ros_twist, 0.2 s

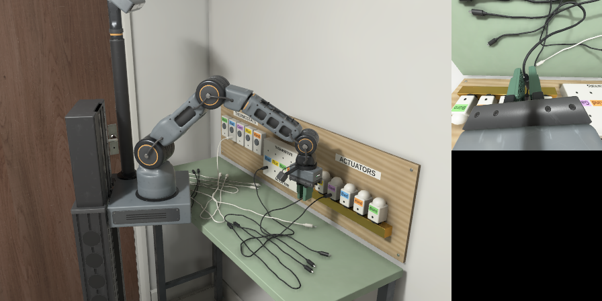R 555 -199 175, 2 2 -100, -61 79 0, 12. Base. Camera 158 -1516 837, 10 93 -35, 99 -10 0

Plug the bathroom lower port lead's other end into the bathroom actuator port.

twist: {linear: {x: 0.171, y: -0.126, z: -0.012}, angular: {x: 0.01, y: 0.02, z: -0.68}}
gripper: {position: 0.000}
cmd_vel: {linear: {x: 0.000, y: 0.000}, angular: {z: 0.00}}
